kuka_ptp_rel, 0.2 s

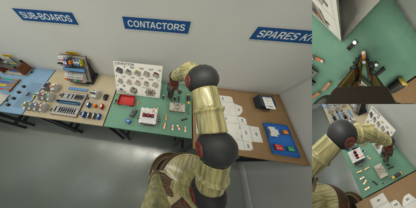R joints -31 39 26 76 0 38 -36, 597 339 36, 0 0 -100, 92 -40 0, 11. Torso joints 257. Camera 39 225 929, 43 20 -88, 43 -90 0

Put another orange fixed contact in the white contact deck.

PTP_REL {A1 -1.45, A2 -4.55, A3 0.83, A4 4.02, A5 -0.03, A6 -0.25, A7 5.22}
GRIP(8.6)
